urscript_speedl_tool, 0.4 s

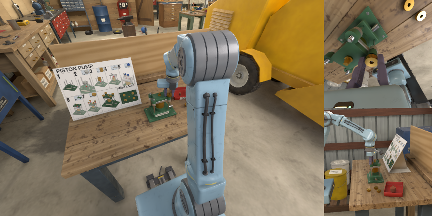R 54 421 555, 0 100 1, 100 0 -2, 28. Base. Camera 573, 0 69 73, 100 0 0

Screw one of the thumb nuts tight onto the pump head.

speedl(in_tool([0.000, 0.003, 0.000, 0.00, 0.00, -0.13]), a=5)
rq_move(124)
set_base([0.000, 0.000, 0.000])
